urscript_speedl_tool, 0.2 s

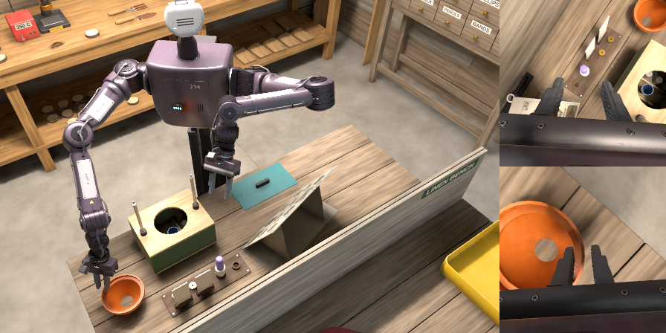R -538 1424 754, -7 94 -33, -98 0 20, 22. L -109 1099 914, -14 87 -48, -88 12 47, 49. Base. Camera 2231, -1 73 68, 100 1 0

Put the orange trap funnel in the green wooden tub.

speedl(in_tool([-0.021, 0.003, 0.055, 0.00, 0.00, 0.00]), a=5) # right
rq_move(205) # right
speedl(in_tool([0.000, 0.000, 0.000, 0.00, 0.00, 0.00]), a=5) # left
rq_move(142) # left
set_base([0.000, 0.000, 0.00])
